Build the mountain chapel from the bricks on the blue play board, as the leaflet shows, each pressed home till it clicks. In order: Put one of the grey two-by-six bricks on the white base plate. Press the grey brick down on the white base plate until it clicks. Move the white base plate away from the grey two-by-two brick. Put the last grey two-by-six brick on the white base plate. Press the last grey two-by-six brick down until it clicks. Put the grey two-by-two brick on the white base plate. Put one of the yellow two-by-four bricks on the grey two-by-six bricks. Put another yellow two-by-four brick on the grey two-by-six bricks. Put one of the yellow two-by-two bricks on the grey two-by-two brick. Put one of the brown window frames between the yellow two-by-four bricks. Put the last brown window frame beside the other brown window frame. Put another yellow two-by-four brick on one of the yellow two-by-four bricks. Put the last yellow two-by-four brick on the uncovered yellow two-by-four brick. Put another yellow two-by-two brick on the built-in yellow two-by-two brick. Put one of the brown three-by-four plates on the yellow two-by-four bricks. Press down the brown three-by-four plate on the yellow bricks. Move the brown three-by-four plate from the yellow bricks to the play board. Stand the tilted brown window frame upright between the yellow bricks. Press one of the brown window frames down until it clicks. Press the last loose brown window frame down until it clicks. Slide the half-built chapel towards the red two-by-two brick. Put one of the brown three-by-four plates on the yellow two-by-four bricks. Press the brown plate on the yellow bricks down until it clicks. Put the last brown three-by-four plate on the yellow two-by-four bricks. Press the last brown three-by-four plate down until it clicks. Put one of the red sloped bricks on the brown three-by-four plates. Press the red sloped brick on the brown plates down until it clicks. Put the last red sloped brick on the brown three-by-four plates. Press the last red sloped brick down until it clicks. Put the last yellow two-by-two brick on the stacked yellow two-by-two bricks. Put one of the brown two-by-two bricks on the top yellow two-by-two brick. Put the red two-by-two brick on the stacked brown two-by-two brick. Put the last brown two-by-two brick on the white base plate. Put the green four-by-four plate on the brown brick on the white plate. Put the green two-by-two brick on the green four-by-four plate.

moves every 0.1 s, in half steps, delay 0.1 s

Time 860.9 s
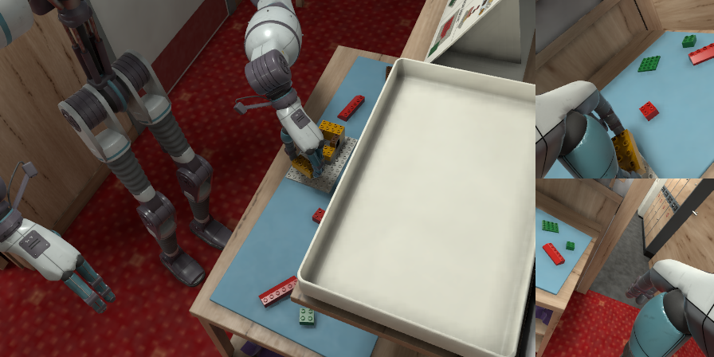C552 R381708363500600500578500438119t521486652i530630654m506630655e248659400 L495745454501600498427502568037t521482653i521404655m509444579e476708586

L542498569504466498500
L531506552502472499500
L520510533502480499500
L511508517
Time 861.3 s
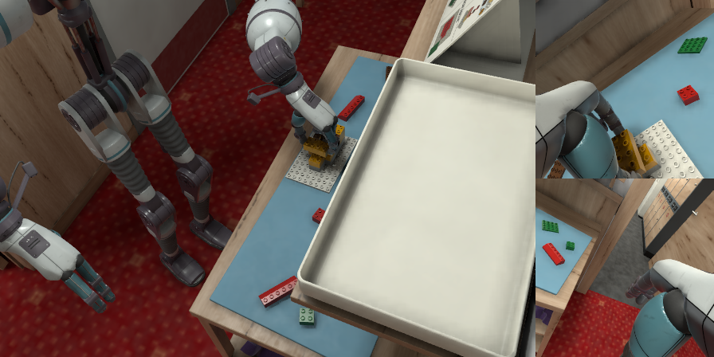C552 R381708363500600500578500438119t521486652i530630654m506630655e248659400 L503744468501600499412502548037t521482653i521404655m509444579e473707596

hold
L500502500
hold
L500502500
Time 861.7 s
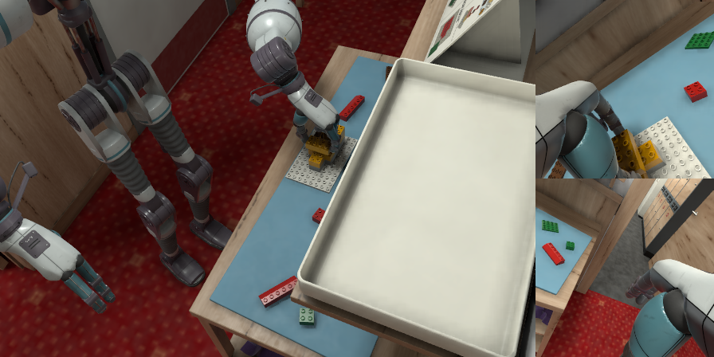C552 R381708363500600500578500438119t521486652i530630654m506630655e248659400 L504745469502600500412501547037t521482653i521404655m509444579e473707596

L502506506
L504510509
L507512510
L506512508
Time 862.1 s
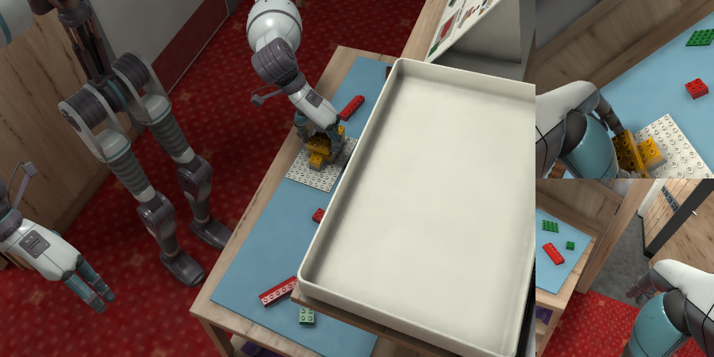C552 R381708363500600500578500438119t521486652i530630654m506630655e248659400 L504747470502600500412501547037t521482653i521404655m509444579e472707598

L505510507
L502508504
L500508500
L500508500
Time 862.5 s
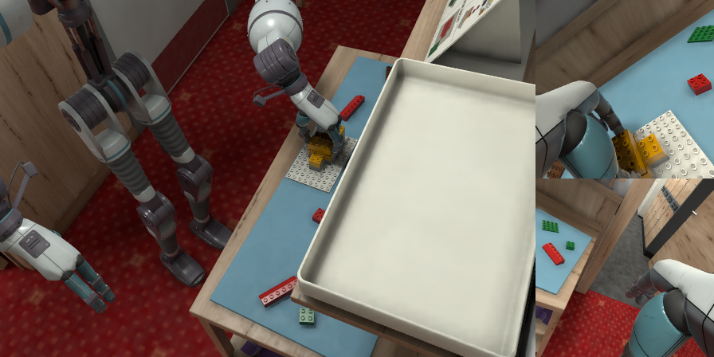C552 R381708363500600500578500438119t521486652i530630654m506630655e248659400 L505749471502600500412501547037t521482653i521404655m509444579e472706599

hold
hold
L500512500497498499500
L500518500
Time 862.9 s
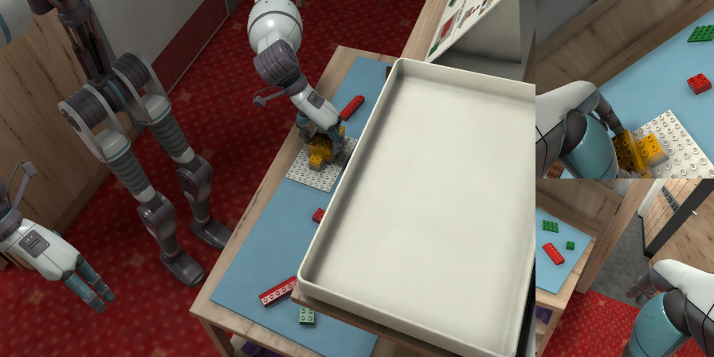C552 R381708363500600500578500438119t521486652i530630654m506630655e248659400 L505749471502600500412502547037t521482653i521404654m509444579e472707599

L499522503498500501500
L501528502e498500505
L500532500e497502503
L500532500
